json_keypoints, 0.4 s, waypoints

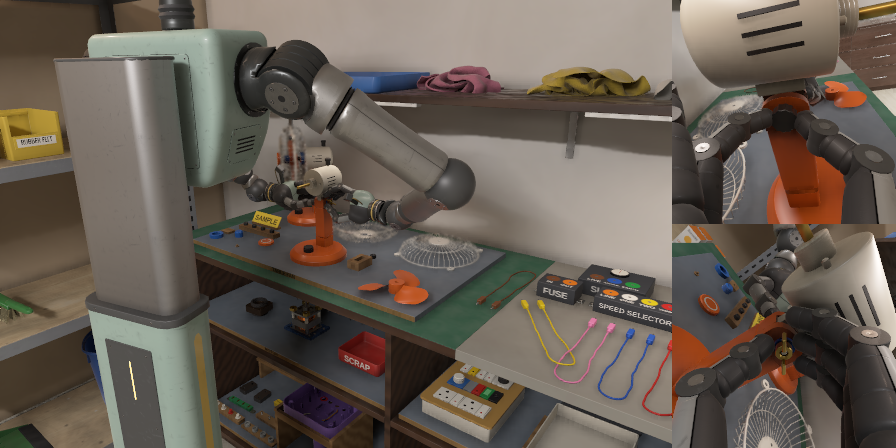R 525 -78 965, 23 97 0, 47 -11 88, 14, tips 0 -17 144, 23 11 145, 0 15 147, -23 15 146. L 551 -9 957, -18 -98 2, -95 17 -26, 14, tips 0 17 144, 23 -87 142, 0 -15 146, -23 -87 142. Base. Camera -755 -717 1369, 85 42 -31, 43 -90 -2
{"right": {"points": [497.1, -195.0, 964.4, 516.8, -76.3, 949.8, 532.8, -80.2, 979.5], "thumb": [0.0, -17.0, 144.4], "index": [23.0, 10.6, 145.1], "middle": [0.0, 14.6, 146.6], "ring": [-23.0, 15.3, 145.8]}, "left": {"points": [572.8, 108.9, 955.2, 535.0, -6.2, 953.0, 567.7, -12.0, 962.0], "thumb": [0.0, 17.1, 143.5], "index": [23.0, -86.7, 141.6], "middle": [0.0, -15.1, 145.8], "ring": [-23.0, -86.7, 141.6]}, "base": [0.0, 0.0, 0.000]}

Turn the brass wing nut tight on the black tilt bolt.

{"right": {"points": [495.2, -201.9, 964.2, 514.9, -83.2, 949.9, 530.8, -87.1, 979.0], "thumb": [0.0, -16.3, 145.4], "index": [23.0, 15.0, 146.4], "middle": [0.0, 14.9, 146.3], "ring": [-23.0, 14.2, 146.7]}, "left": {"points": [572.7, 108.6, 955.3, 541.7, -7.8, 954.9, 560.8, -11.1, 960.1], "thumb": [0.0, -10.0, 129.4], "index": [23.0, -88.6, 139.9], "middle": [0.0, 26.9, 118.8], "ring": [-23.0, -88.7, 139.9]}, "base": [0.0, -0.1, 0.000]}
